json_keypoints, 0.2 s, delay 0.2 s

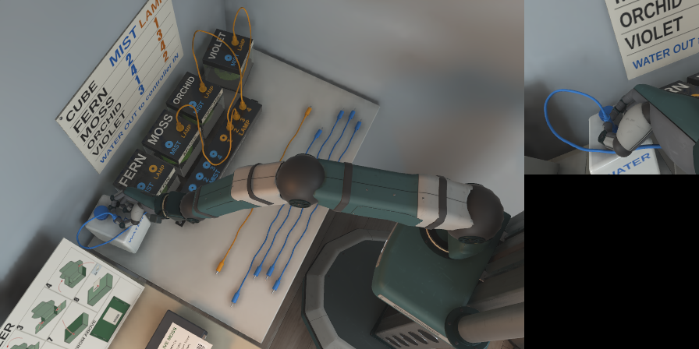R 753 379 142, 35 81 -48, 92 -39 0, 2, tips 20 33 107, 19 55 109, 7 45 62. Base. Camera 253 470 1361, 19 -31 -93, -83 -56 2
{"arm": {"points": [711.4, 282.7, 199.6, 742.8, 383.8, 142.0, 763.4, 375.0, 142.1], "thumb": [20.1, 32.6, 107.5], "index": [18.6, 54.9, 109.0], "middle": [6.8, 45.2, 62.1]}, "base": [0.0, 0.0, 0.000]}

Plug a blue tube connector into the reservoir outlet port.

{"arm": {"points": [708.3, 282.7, 187.8, 740.5, 382.9, 129.3, 758.8, 374.9, 129.2], "thumb": [20.3, 49.9, 98.9], "index": [24.1, 34.5, 91.9], "middle": [6.8, 44.7, 62.8]}}
